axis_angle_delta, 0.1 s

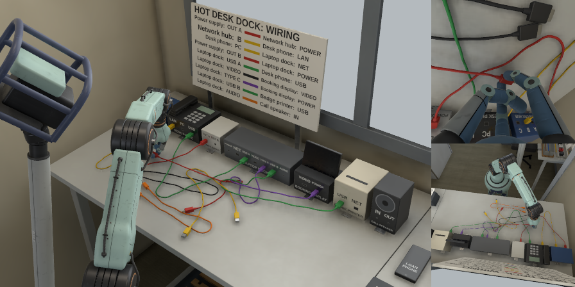R 503 380 34, 2 23 -97, 8 97 23, 19, tips 0 28 102, 11 3 148, -12 3 148. Base. Camera -497 -860 1179, 59 56 -58, 65 -76 -7

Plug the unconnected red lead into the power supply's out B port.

position: 0.0 0.7 0.0; rotation: 0.00 0.00 1.00 0.5; gripper: 1.5; thumb: 0.0 0.0 0.0; index: -2.0 -0.3 -1.0; middle: 2.1 -0.3 -1.1
base: 0.0 0.0 0.0
